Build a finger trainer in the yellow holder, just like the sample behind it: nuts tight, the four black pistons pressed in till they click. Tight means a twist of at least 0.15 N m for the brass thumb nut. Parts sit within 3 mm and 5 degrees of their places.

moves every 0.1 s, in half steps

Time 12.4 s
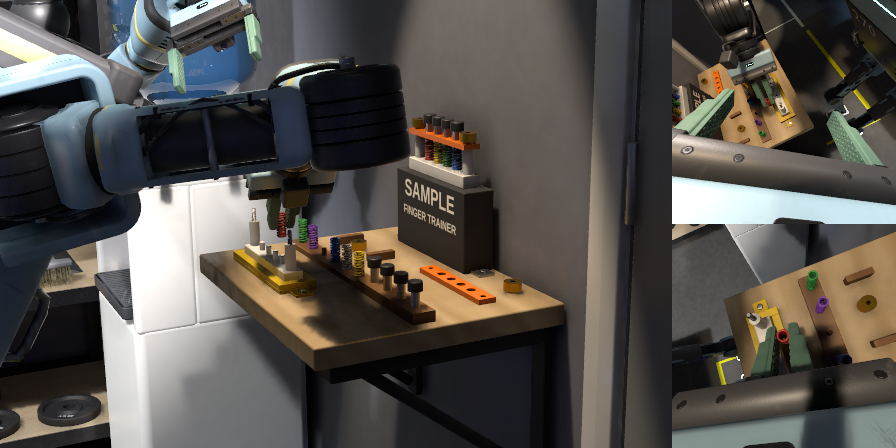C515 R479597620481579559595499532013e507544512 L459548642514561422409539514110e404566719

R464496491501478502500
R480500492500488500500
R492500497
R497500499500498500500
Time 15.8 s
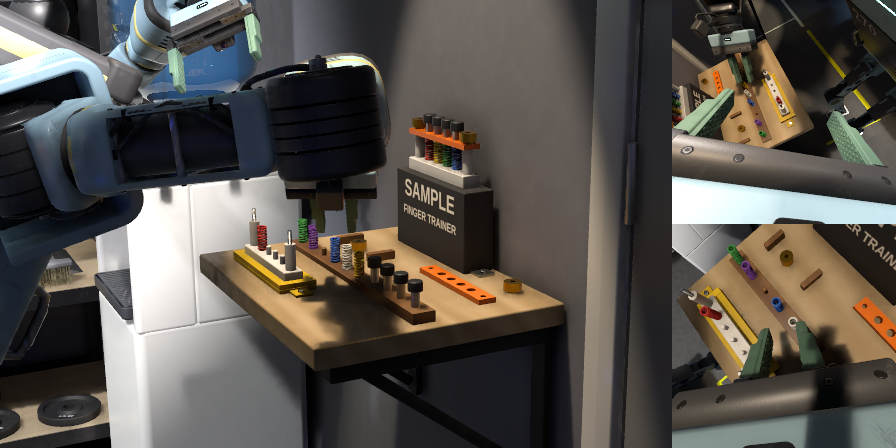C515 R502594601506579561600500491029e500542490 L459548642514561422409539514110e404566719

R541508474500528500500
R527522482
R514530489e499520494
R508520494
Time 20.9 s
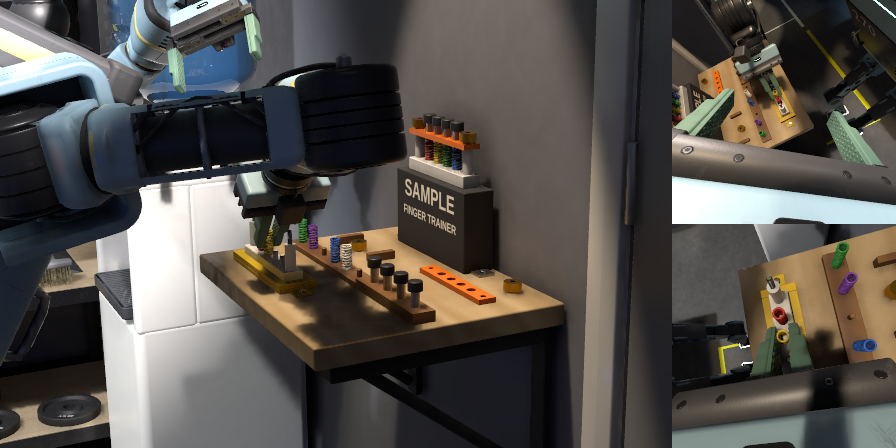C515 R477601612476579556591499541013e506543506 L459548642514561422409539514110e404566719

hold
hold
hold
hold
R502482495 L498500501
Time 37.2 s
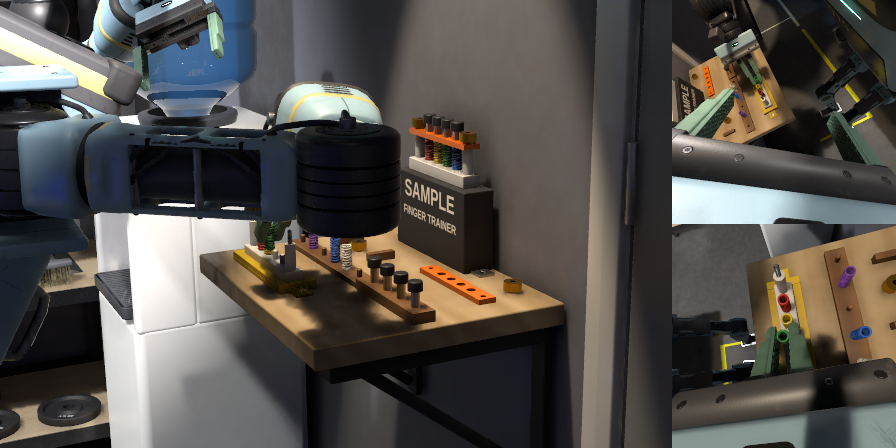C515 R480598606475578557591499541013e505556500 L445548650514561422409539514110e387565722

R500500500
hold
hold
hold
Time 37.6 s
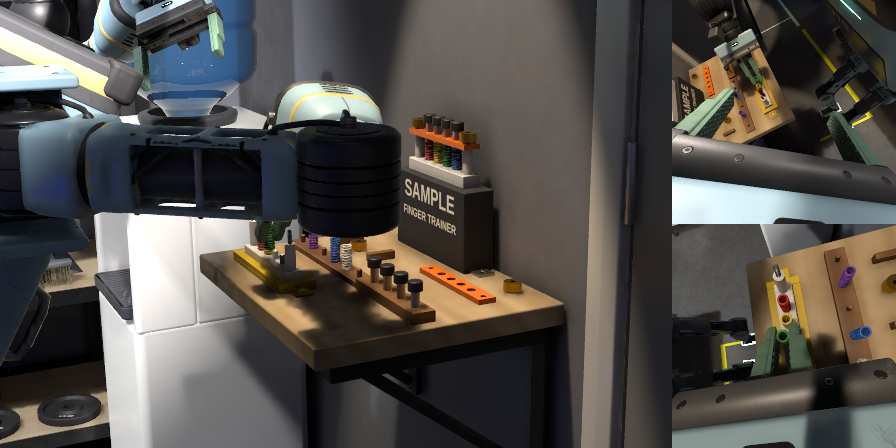C515 R480598606475578557591500541013e505556500 L445548650514561422409539514110e387565722

hold
hold
R501496502
R501490502
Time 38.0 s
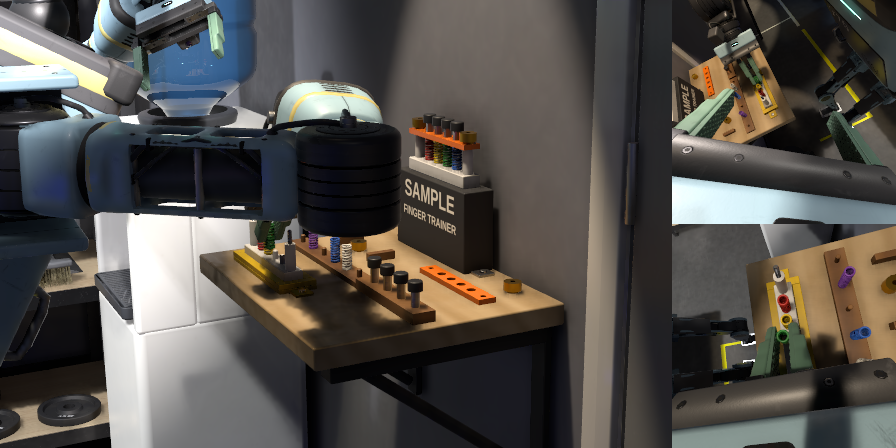C515 R480598607475578557591500541013e505556500 L445548650514561422409539514110e387565722

hold
hold
hold
R498502501
R496508502
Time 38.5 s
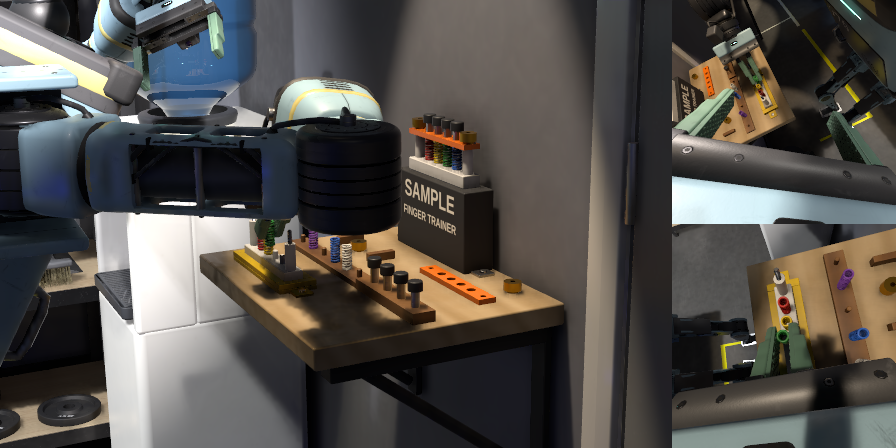C515 R480597607475578557591500541013e505556500 L445548650514561422409539514110e387565722

R496510500
R497510499
R500514500
R500500500
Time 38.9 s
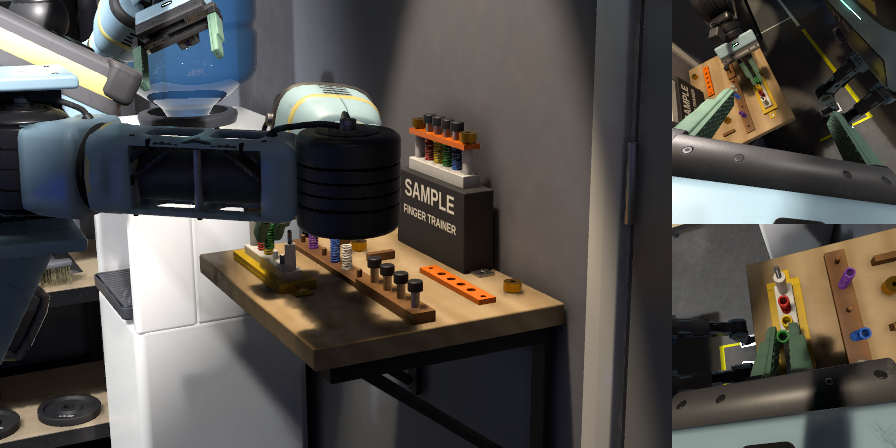C515 R479598607475578558591499541013e505557500 L445548650514561422409539514110e387565722

hold
hold
hold
hold
hold
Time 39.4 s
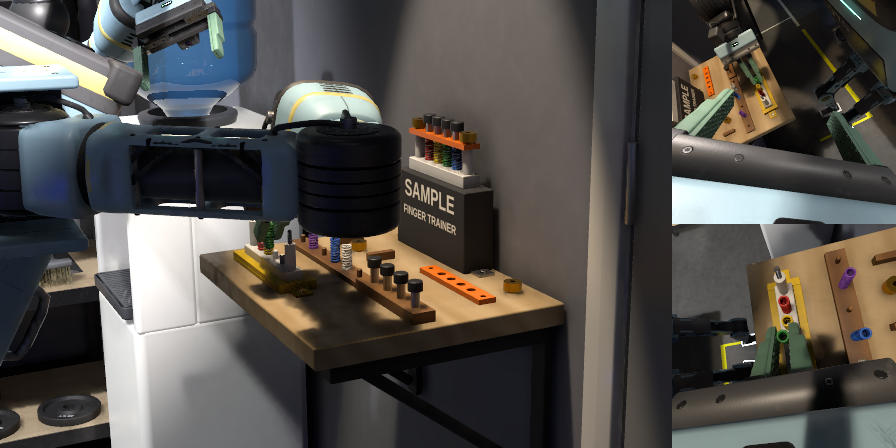C515 R479598607475578557591500541013e505556500 L445548650514561422409539514110e387565722

R498496501
R497494499501500502500
R499494498
hold
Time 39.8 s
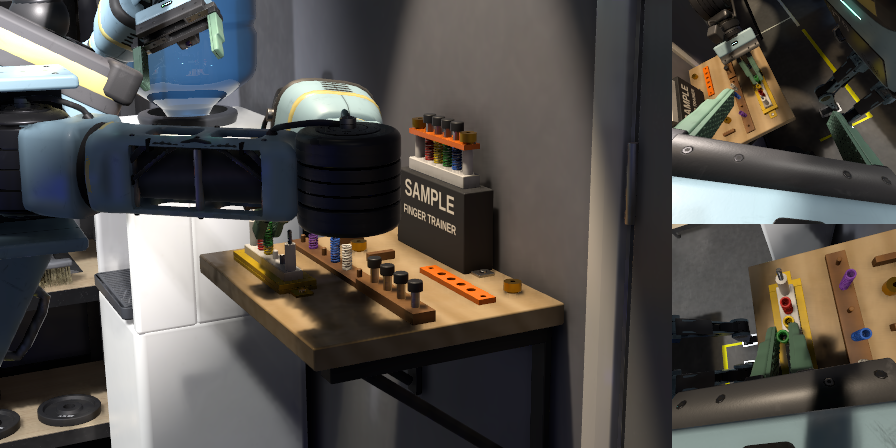C515 R479597607474578557591500541013e505556500 L445548650514561422409539514110e387565722

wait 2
R500502500
R501506497
R503510496
R502512499
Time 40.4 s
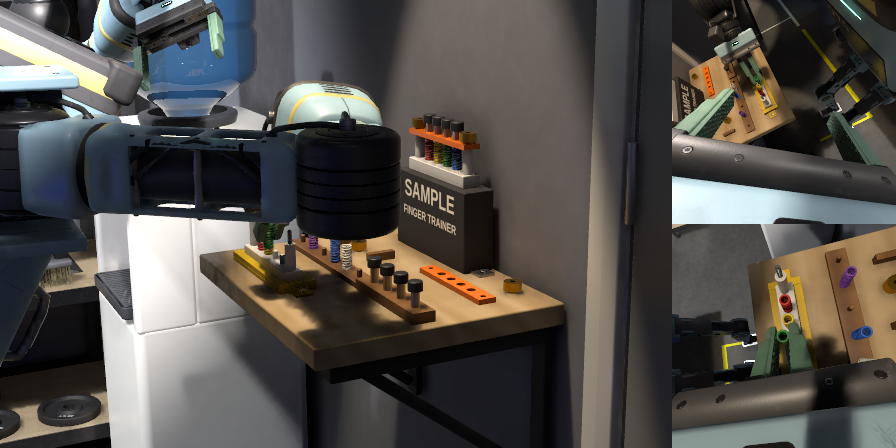C515 R479598606474578557591500541013e505557499 L445548650514561422409539514110e387565722

R500512500
R500514500
R500500500
hold
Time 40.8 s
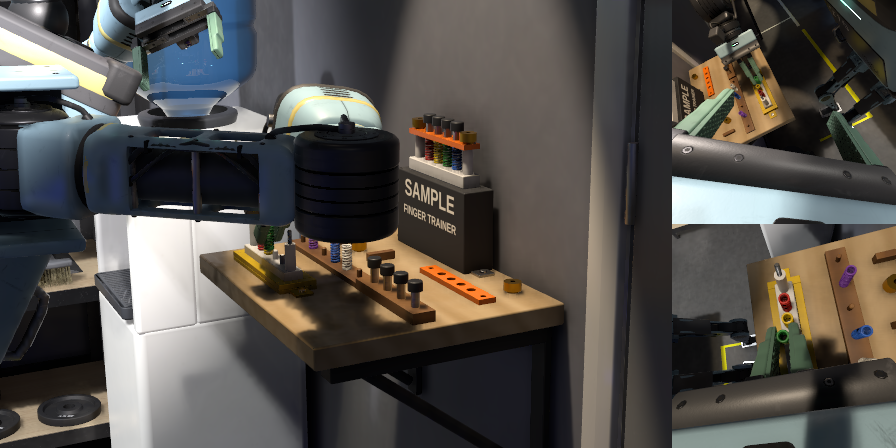C515 R479598606474578558591500541013e504557499 L445548650514561422409539514110e387565722

hold
hold
hold
hold
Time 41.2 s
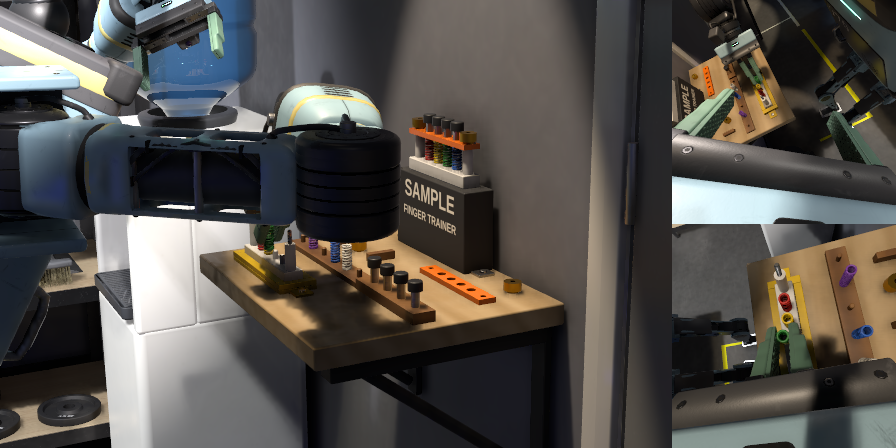C515 R479598606474578557591500541013e504557499 L445548650514561422409539514110e387565722

R500496500
R502490499499500498500
hold
hold
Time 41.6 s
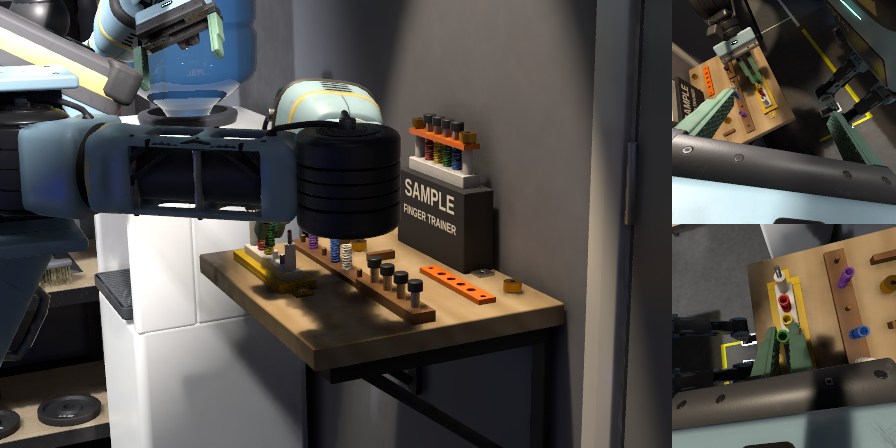C515 R480597606475578557591500541013e505556499 L445548650514561422409539514110e387565722

hold
hold
R504498500
R508498498
R510500497
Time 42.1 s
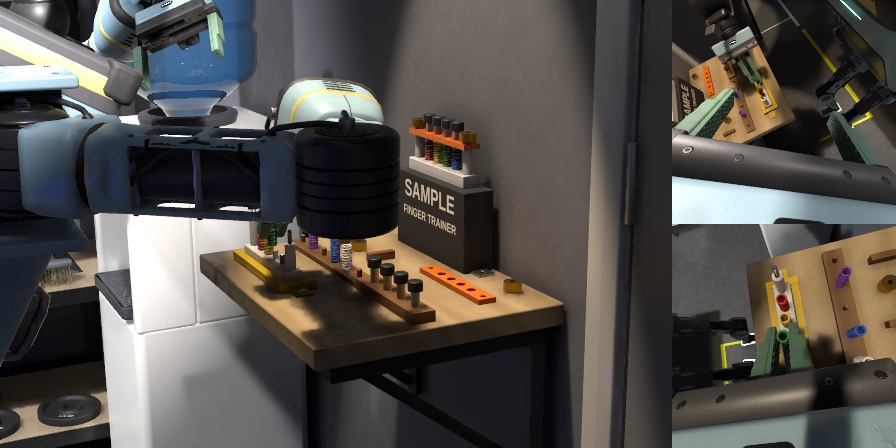C515 R481597606475578557591500541013e504556499 L445548650514561422409539514110e387565722

R508502498
R504504500
R500506500
R498508501
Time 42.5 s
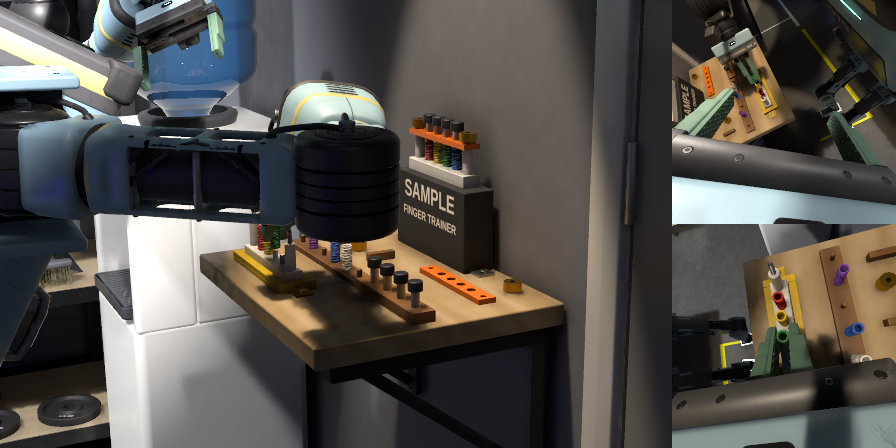C515 R481598606475578557591500541013e504557499 L445548650514561422409539514110e387565722

R500510500
R500510500
R500512500
R500512500
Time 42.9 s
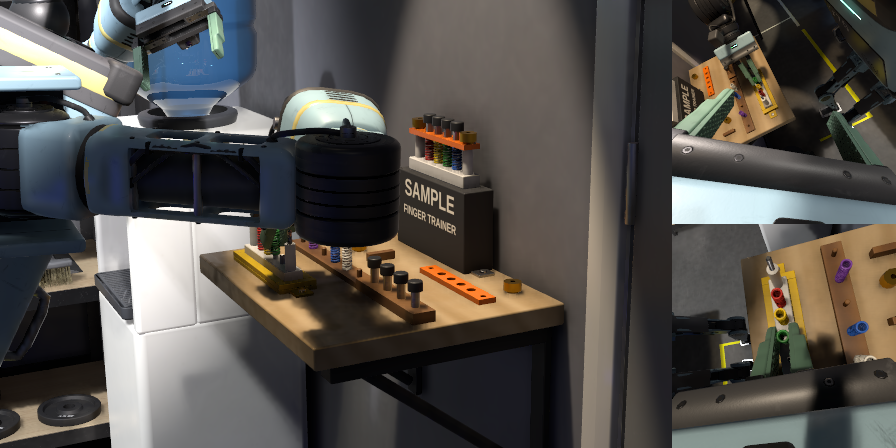C515 R481600606475578557591500541013e504558499 L445548650514561422409539514110e387565722

R500510500
R500506500
hold
hold
R500500500500500500511
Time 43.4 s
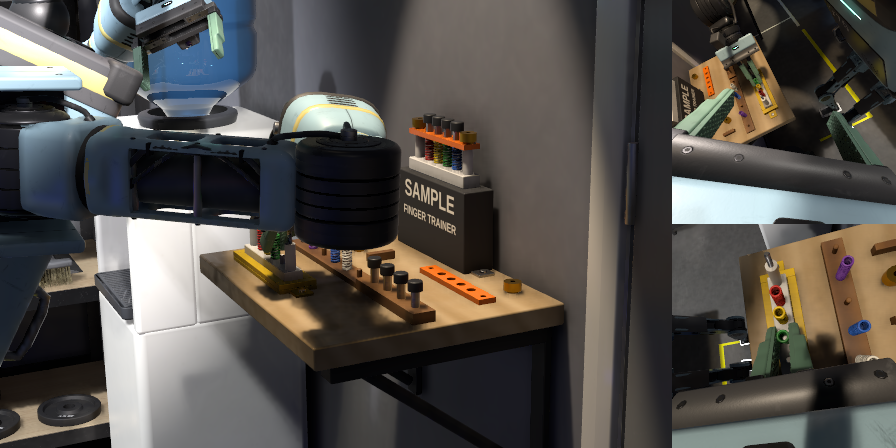C515 R481601606475578557591500541013e504559499 L445548650514561422409539514110e387565722

hold
hold
hold
hold
R500482500
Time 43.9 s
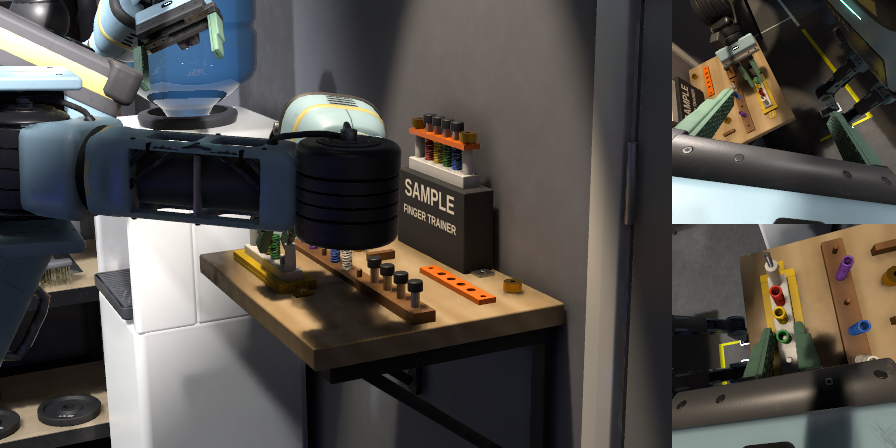C515 R481601606475578557591500541024e504559499 L445548650514561422409539514110e387565722

R502456499500500500504
R511452504500506500500
R522466509500518500500
R530484512500528500500e500476500
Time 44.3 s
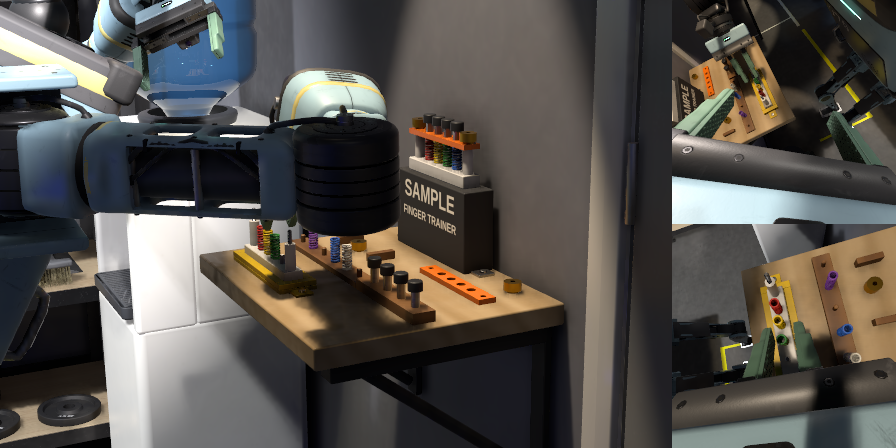C515 R484593607478578558594500535024e504555499 L445548650514561422409539514110e387565722

R534496515500532500500
R536502516499534498500
R538504515497536499500
R540504514500536500500
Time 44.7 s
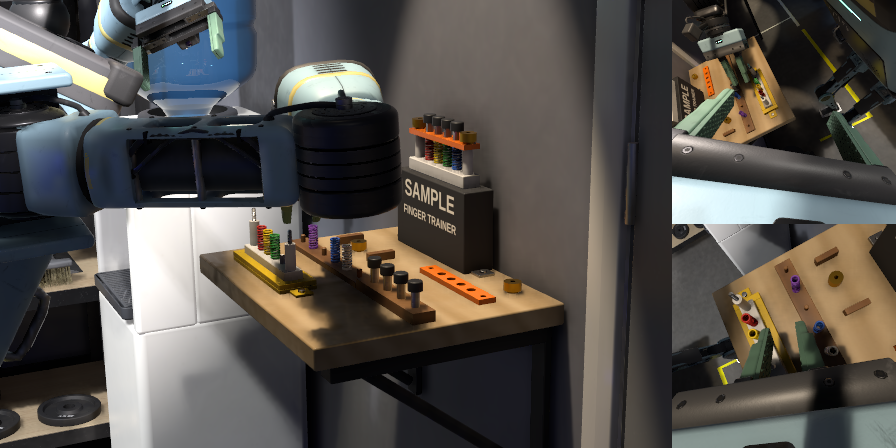C515 R492593610494579562599500511028e505551500 L445548650514561422409539514110e387565722

R539504512500534500500
R534504510499534498500
R527506509499534498500
R521516507500526500500
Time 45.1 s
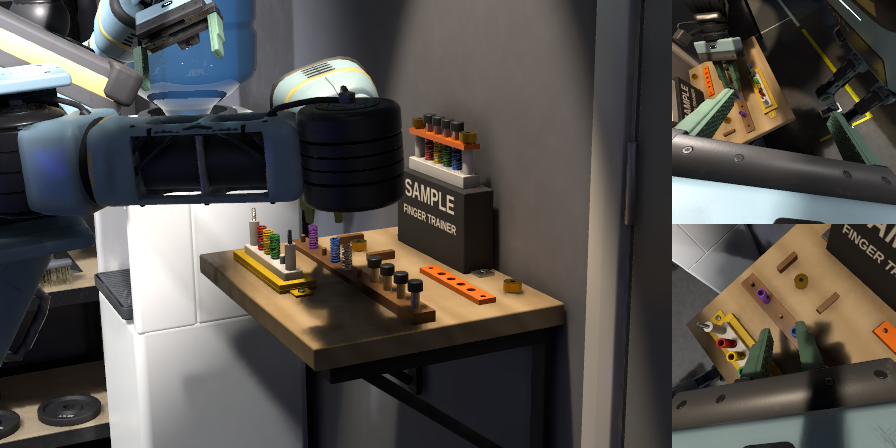C515 R499593612510579561599500485028e505551503 L445548650514561422409539514110e387565722

R516530506500512500500
R513528505500504500500
R508514503
hold
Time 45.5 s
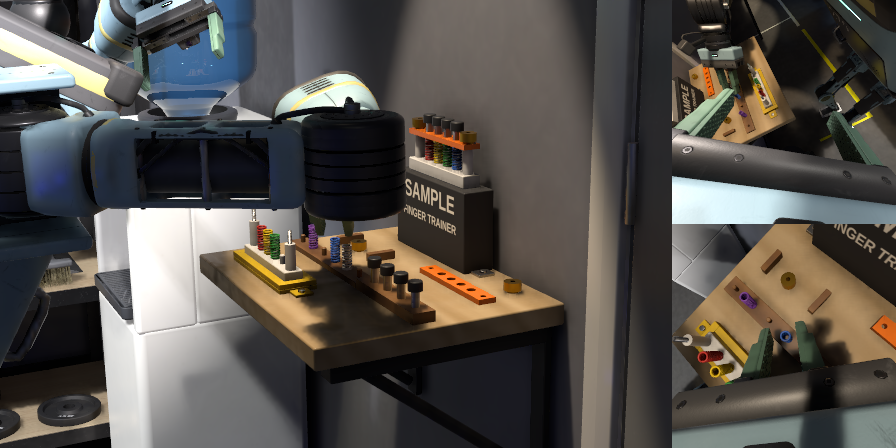C515 R502598613513579560598500479028e506554504 L445548650514561422409539514110e387565722

hold
R500504500
R499516503e501502502
R500530504e501508506
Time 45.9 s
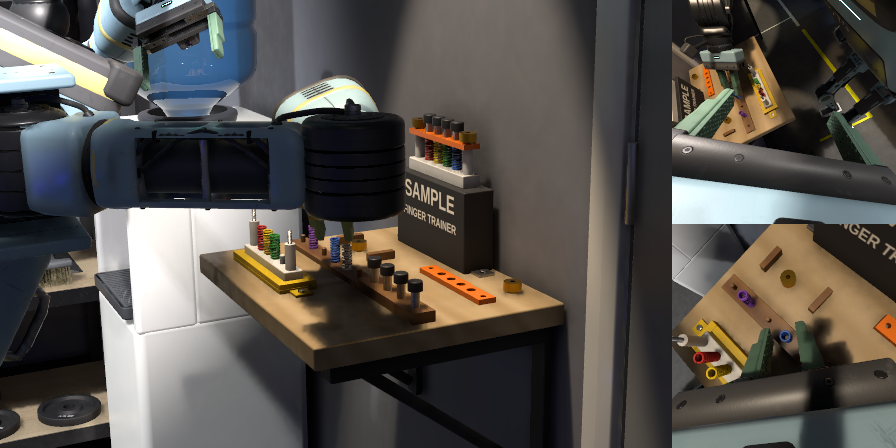C515 R502601613513579560598500479028e506554505 L445548650514561422409539514110e387565722

R500530504
R499522503
R498512501
hold
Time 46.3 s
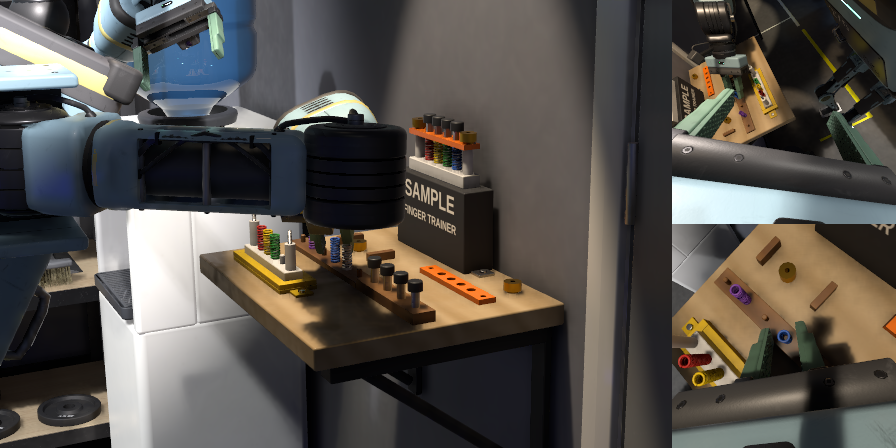C515 R502605614513579560598500479028e506557505 L445548650514561422409539514110e387565722

hold
R500498500500500500472
hold
hold
hold
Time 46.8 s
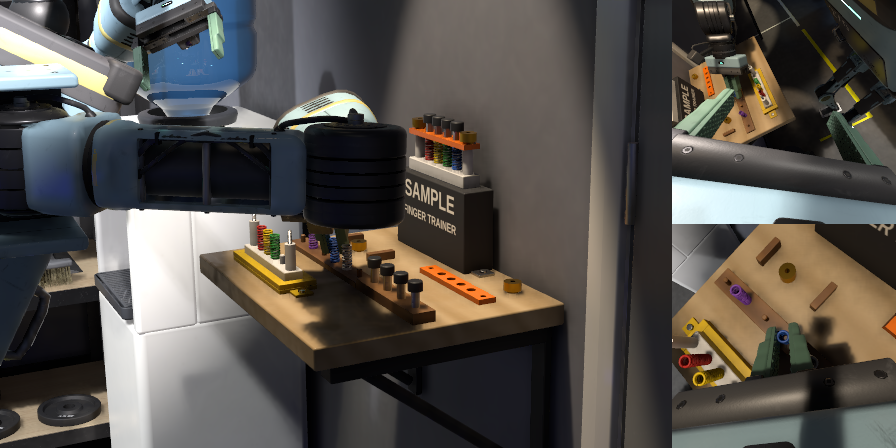C515 R502605614513579560598500479013e506556505 L445548650514561422409539514110e387565722

R500498500
R500486500
R499470498
R492464493500492500500
